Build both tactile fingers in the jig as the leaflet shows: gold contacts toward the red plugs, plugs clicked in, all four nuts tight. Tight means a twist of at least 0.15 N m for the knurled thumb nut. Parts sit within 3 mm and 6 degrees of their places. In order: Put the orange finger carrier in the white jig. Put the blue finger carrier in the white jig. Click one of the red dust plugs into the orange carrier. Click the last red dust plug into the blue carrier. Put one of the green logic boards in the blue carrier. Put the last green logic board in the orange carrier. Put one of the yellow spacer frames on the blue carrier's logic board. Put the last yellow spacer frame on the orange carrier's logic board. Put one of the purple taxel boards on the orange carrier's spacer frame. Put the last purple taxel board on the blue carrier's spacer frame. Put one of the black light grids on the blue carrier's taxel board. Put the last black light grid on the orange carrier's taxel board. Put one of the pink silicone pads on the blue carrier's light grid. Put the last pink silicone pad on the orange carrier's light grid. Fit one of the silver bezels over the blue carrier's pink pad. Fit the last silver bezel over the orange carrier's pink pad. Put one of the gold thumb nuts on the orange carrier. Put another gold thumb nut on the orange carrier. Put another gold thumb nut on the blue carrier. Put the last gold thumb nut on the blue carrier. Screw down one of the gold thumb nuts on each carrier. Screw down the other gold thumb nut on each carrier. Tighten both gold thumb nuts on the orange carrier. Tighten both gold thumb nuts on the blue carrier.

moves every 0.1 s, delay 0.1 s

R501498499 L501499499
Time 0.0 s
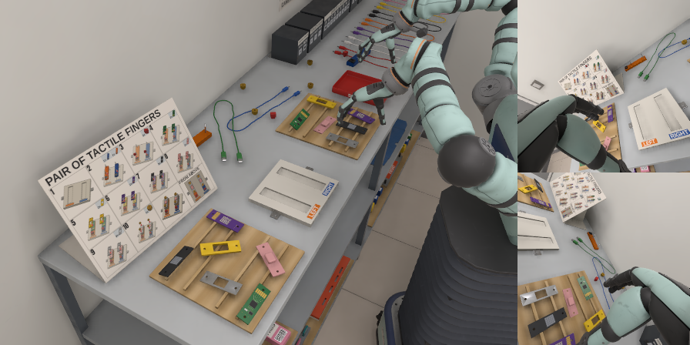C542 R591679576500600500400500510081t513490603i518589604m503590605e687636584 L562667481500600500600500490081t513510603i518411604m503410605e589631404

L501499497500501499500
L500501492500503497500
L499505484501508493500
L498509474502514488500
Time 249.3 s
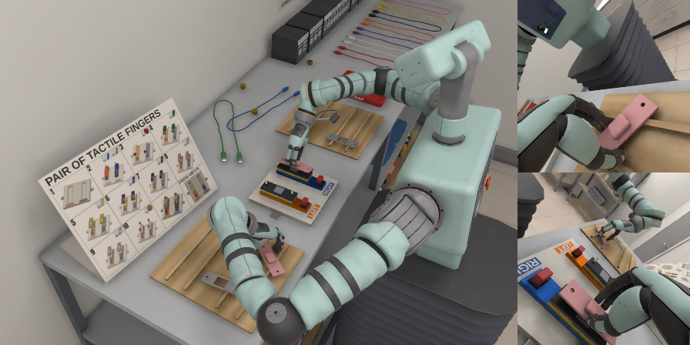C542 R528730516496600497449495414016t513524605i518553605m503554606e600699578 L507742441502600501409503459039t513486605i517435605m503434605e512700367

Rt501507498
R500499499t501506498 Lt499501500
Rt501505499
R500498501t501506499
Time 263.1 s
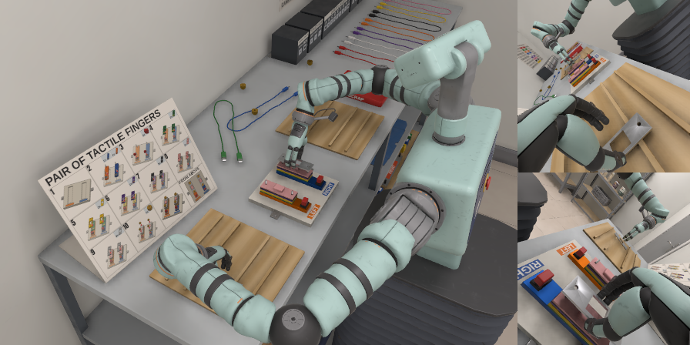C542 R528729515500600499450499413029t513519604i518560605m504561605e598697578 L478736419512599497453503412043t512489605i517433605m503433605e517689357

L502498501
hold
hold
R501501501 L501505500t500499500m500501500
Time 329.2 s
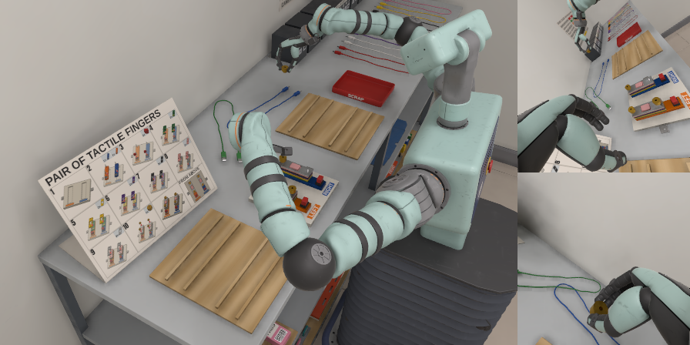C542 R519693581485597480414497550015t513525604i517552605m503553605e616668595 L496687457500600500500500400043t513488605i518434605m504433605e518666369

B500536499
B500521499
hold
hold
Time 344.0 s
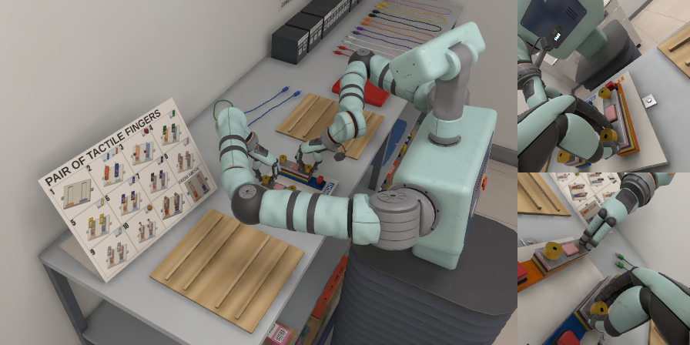C542 R537731510500600500409500541016t512525604i518552605m503554605e580680571 L506731498500600501401500516016t513475605i518447605m504446606e498689434

R501498499
L501498499
Lt500493498m500503499
R501497498 L501498498t499494498
R501497497
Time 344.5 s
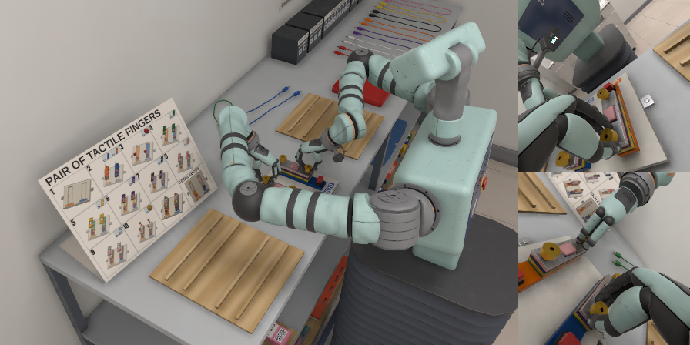C542 R537731510500600500409500542016t512525604i518552605m503554605e579679571 L506731498500600500401500517016t513475605i518447606m504446605e498688434

L501498498
hold
hold
R501497499500499500500t501506498i500496499 L501498498500499500500t500495499i500503499m500502499
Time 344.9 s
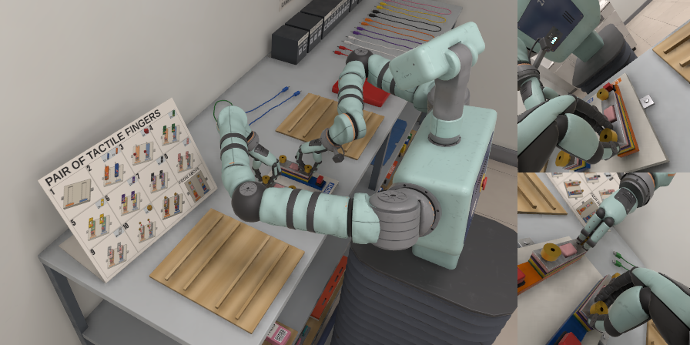C542 R537731509500600500409500542016t512525604i518552605m503554605e579679571 L506731498500600500401500517016t512475604i518447606m504446605e498688434

R501497500500498500500t500502500i500499500m500499500 L501498498501498500500t500498500i500501500m500501500
R501498499500497500500t500499500i500501500m500501500 L501498498501496500500t500501500i500499500m500499500
R501498499500493500500t500499500i500501500m500502500 L501498498500492500500t500501500i500498500m500498500
R502498499500475499500t500498500i500502500m500502500 L502498498500475500500t500502500i500497500m500498500
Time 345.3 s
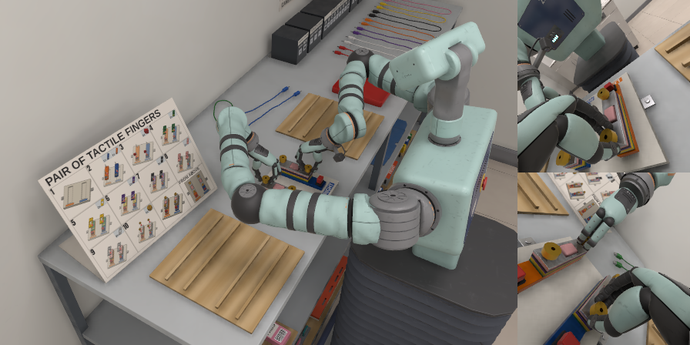C542 R537731509500600500407500538018t512524605i518553605m503555606e581681572 L506731497500600500401500512018t512476605i518446606m503445606e497689432

R502499499499456499500t500498500i500503500m500503500 L502499499500456500500t500503500i500497500m500498500
R502499500499447500500t500497500i500504500m500503500 L501499500500448500500t500504500i500496500m500496500
R502499501499445501500 L501499500500446500500
R501499500499445501500 L501499499501445500500
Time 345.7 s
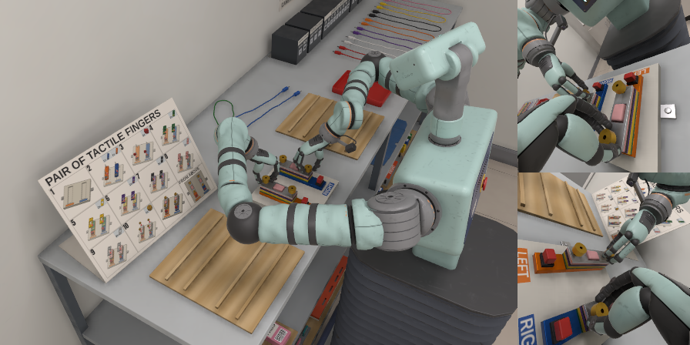C542 R538731509502600501404502473024t512521605i518557605m503558606e597687581 L506731497499600499414499450025t512479605i518442606m503441606e495693415

R500498500499446501500i500502500e511502504 L501498499502445500500m500500499
R500498501499446501500t501499500 L501498499502445500500t501500500m500501500
R500498501499446500500 L502498500501446499500m500501500
R500499500499446499500 L502499501501446499500
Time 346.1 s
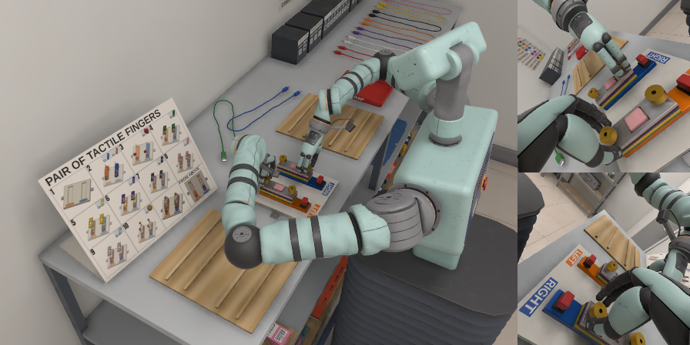C542 R538731510500600501454501411026t512520605i518559605m503559606e598688581 L506731497499600499479499402027t512480605i518441606m504441605e495689402

R500498500499446499500 L502498501501446500500
R500498500499445499500 L501498501501446501500
R501498499500449500500 L501498500501449501500
R501498499500468500500 L501497500501468501500
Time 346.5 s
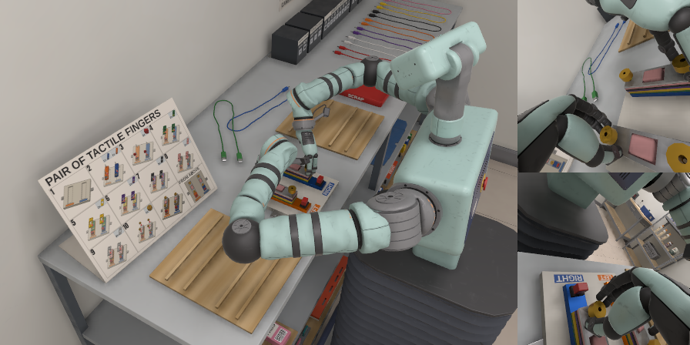C542 R538731510500600500533500406027t513520605i518559605m503559606e584689573 L507731498501600500557499418027t513480605i518441606m504441605e494686410

hold
hold
hold
hold
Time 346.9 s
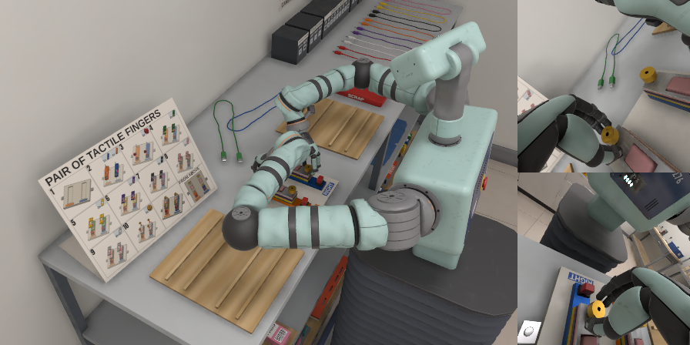C542 R538731510500600500550500413027t513520605i518559605m503559606e582688572 L507731498500600500571500430027t513480605i518441606m504441605e494685412

hold
R501499500 L501499500
R501500500 L501499501
R501500500500499500500
hold
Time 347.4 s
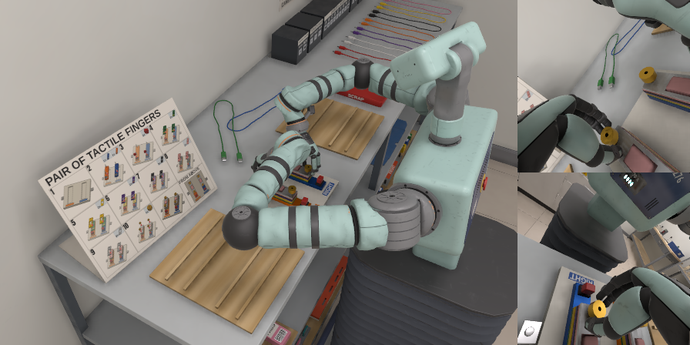C542 R538731510500600500551500414027t513520605i518559605m503559606e581688571 L507731498500600500571500429027t513480605i518441606m504441605e494685412

hold
R501498500500501500500t500503500i500498500m500497500 Lt500496500i499504500m500503500
R501498500500503500500t500505500i500496500m500494500 L501499500500501500500t500494500i499506500m500505500
R501498499500504500500t500505500 L501499500500503500500i500506500m500505500
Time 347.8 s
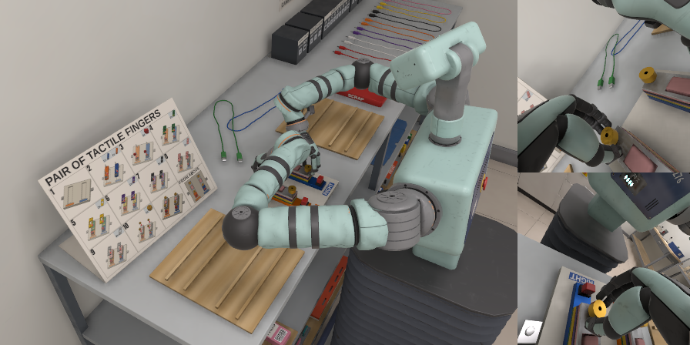C542 R538731510500600500549500413023t513522605i518557605m503557606e582688572 L506731498500600500570500429022t513478605i518444606m504443605e494685412

R502498499500507500500t500505500i500496500m500496500 L501498499500508500500t500498499i500502499m500501499
R502499499501525500500t500501499i499500500m500499499 L501498498500526500500t500495498i500504498m500501499
R502499499501544500500t500505498i500498499m500499499 L501499498500544500500
R502499499500553501500t501507498i500497499m500498499 L501498498500553500500t500494499i500505499e502508478
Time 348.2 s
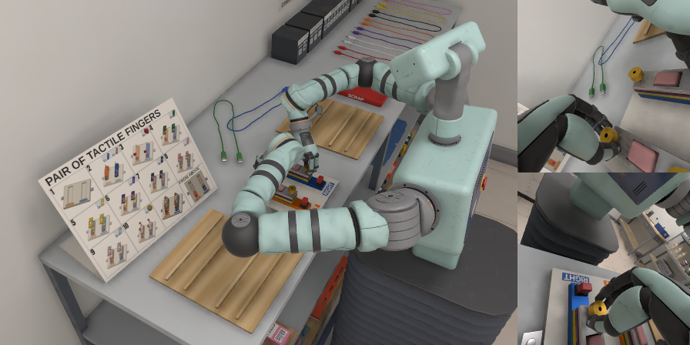C542 R538731510501600501514501401018t512523604i518555605m503553605e589689577 L507731498500600499539499408017t513475604i518445605m503445605e494687405

R502498499499554501500t501508498i500496499 L500498498500554500500t500495499
R502498498499554501500t502509498m500498499 L499498499501554500500t500494498i500506498m500502499
R502498498500554501500t503508498e517492508 L499498499501554500500
R501498497500554500500t503508498i500496499m500497499 L500498499501554499500t499493498i499507498m500504499
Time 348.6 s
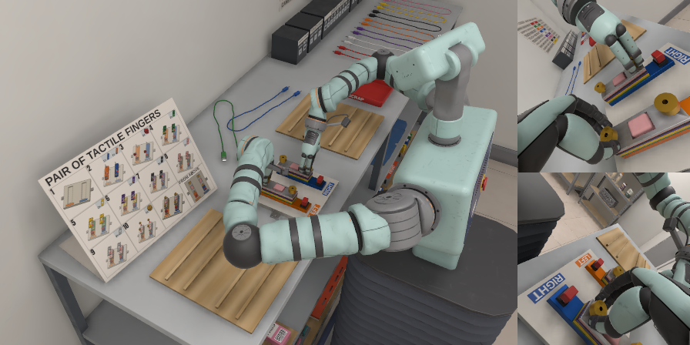C542 R538731510501600502437502423016t511525604i518554605m503553605e600686583 L506731498499600499459499409017t514474604i518445605m503445605e494689405

R501499497499554500500 L500498499500555499500
R500498497499555501500 L500498500500555499500
R500498497500555501500t504508498m501496499 L501498500500554500500
R500498497501555501500 L501498499500555500500
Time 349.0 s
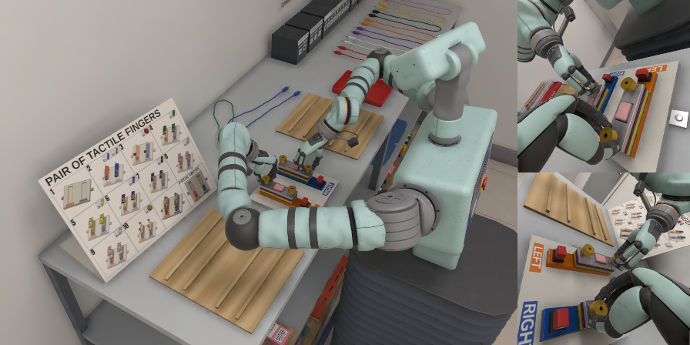C542 R538731510502600499400502494016t511525604i518554605m503553605e592684579 L506731498500600500405500468016t513474604i517446605m503446605e495691421

R499498498501551501500 L500498499500551500500
R499497498501531502500 L500497499500532501500
R500497498502511501500 L501497499
L502498499499502501500
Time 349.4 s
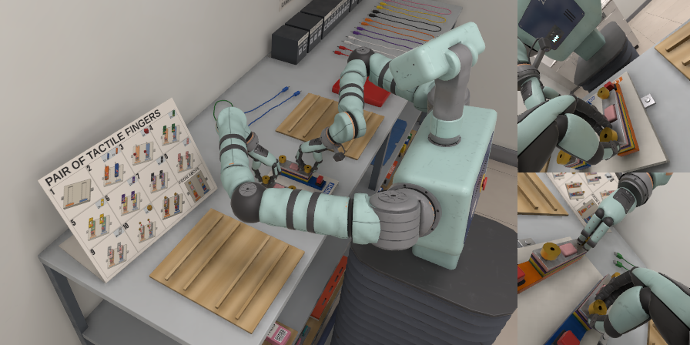C542 R537731510500600500409500542016t513525604i518554605m504552605e579678571 L506731498500600501401500516016t513475604i517446605m503446605e497688434

Rt502507499i499496499m500498499 L501498499
Rt502505499i499497499
hold
L501498499
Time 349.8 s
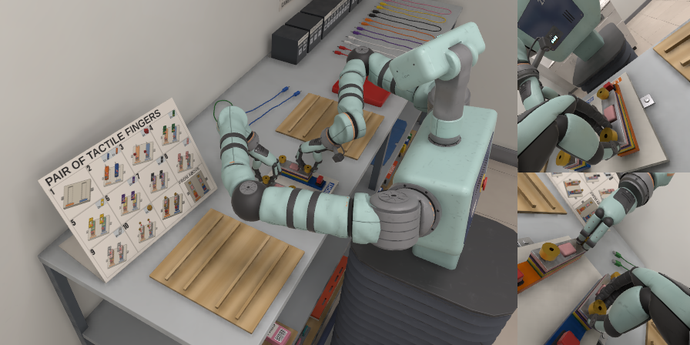C542 R537731510500600500409500542016t513525604i517554605m504552605e579678571 L506731498500600500401500516016t513475604i517446605m503446605e497688434

R501498498
L501497498
R501498498
hold
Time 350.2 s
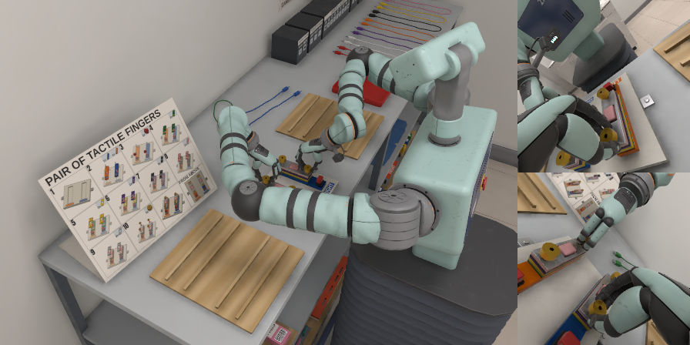C542 R537731510500600500409500542016t513525604i517555605m504553605e579678571 L506731498500600500401500516016t513475604i517446605m503446605e497687434

hold
Rt501504499i500498499m500499499 L502498499500499500500t499494499i500504499m500502499
R501499499500498500500t500501500i500499500m500499500 L502498498500498500500t500498500i500501500m500501500
R501499499500497500500t500499500i500501500m500501500 L501498498500497500500t500501500i500499500m500499500
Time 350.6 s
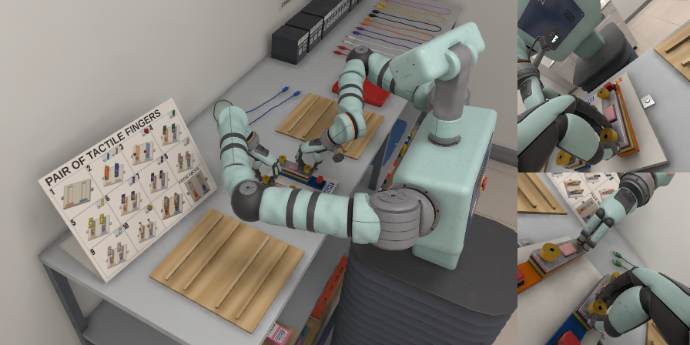C542 R537731510500600500409500540017t513524604i517555605m503553605e579678571 L506731497500600500401500515017t513475604i517446605m503446605e497688433

R501498499500493500500t500499500i500501500 L501498499500493500500i500498500m500498500
R502499499499474500500t500498500i500502500m500502500 L501498499500475500500t501502500i500498500m500498500
R502499499499456500500t500497500i500503500m500503500 L501498499500456500500i500497500m500498500
R502499500500448501500 L502499499500447500500t500502500i500498500m500498500
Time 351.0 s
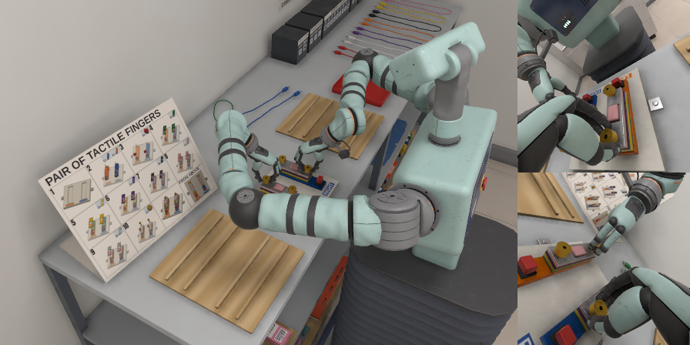C542 R538731509501600500400501505021t512522604i517557605m503556605e589684577 L506731498499600499402499478021t513477604i517444605m503443605e495690424

R502499500500445501500i500501500 L502499498501445500500
R501498500499445500500m500502500 L501498499501446500500t500502500
R500498501499446500500m500502500e512501505 L500498500501446500500i500499500m500499500
R499498502499446501500t500499500 L501499500501445500500
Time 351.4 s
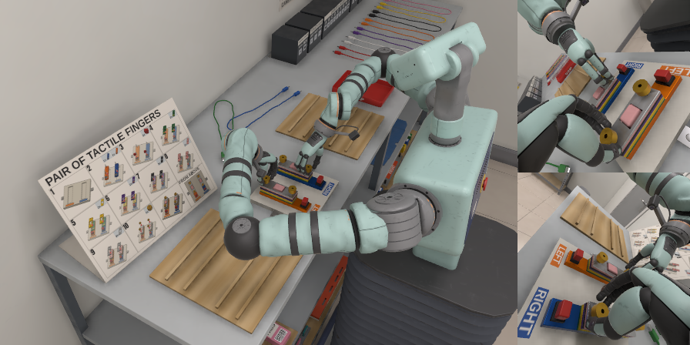C542 R538731510501600501429502430025t512521604i517558605m503558605e600685583 L506731497499600498450498413024t513479604i517442605m503442605e494690407

R500498501499445500500 L502499500502445500500t500501500
R500498500499446500500 L502498500502446500500
R500498499499446499500 L502498500501446500500
R500498500499445499500 L501498500501446500500
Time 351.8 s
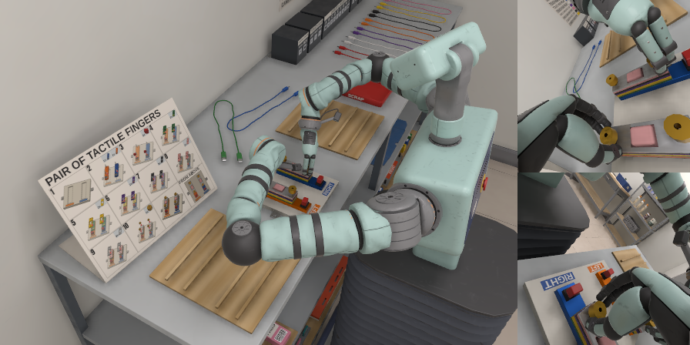C542 R538731510500600501503501400026t512520604i517558605m503559605e591688578 L507731498501600499530499405026t513480604i517441605m503442605e494684404

R500498500499449500500 L501498501501450501500
R501498499500468500500 L500497501501468502500
L501497500500488502500
hold
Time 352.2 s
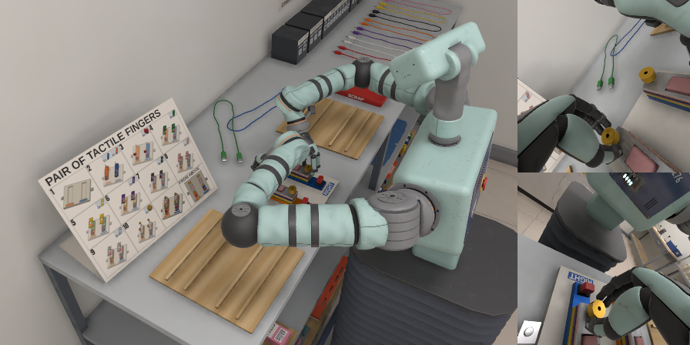C542 R538731510500600499550500413026t512520604i517558605m503559605e582688572 L506731498500600500571500430026t513480604i517441605m503442605e493682412

R501498499
L501499500
hold
R501499500 L501500500
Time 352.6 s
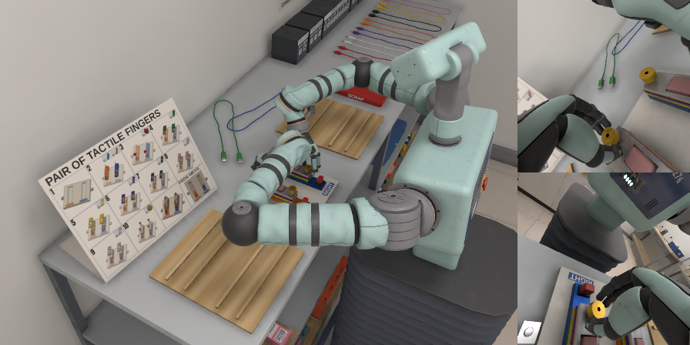C542 R538731510500600500550500413026t512520604i517558605m503559605e581687572 L506731498500600500571500430026t513480604i517441605m503442605e493682413

R501499501 L501500500
hold
hold
hold
Rt500505500i500496500m500495500 L501498500500501499500t500495500i500504500m500505500
